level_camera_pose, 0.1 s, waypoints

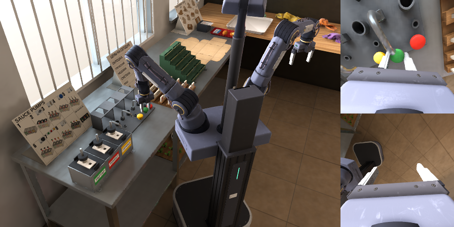R 774 855 1595, 0 100 0, 95 0 30, 110. L -159 1184 1550, 0 100 0, 84 0 54, 38. Base. Camera 1232, 0 62 79, 100 0 0
R693714649500600500595500530110 L460796638500600500584500554038 B500500500

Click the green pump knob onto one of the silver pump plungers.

L461776636500600500584500553024
